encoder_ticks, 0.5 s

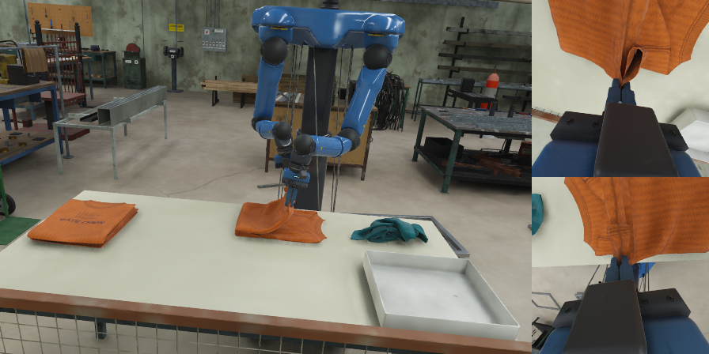R joints -19 -27 131 10 -94 21, 280 -104 151, 11 22 -97, 1 -97 -22, 6. L joints -37 20 83 3 -92 -143, 489 -102 151, 13 -15 -98, 1 99 -15, 6. Torso joints 801. Base. Camera 1822 -126 736, -94 -5 -35, -7 100 6
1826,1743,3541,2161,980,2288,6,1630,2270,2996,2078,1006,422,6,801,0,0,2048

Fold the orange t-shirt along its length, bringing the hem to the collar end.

1718,1777,3456,2120,1015,2384,4,1680,2239,2969,2131,1058,374,5,801,0,0,2048
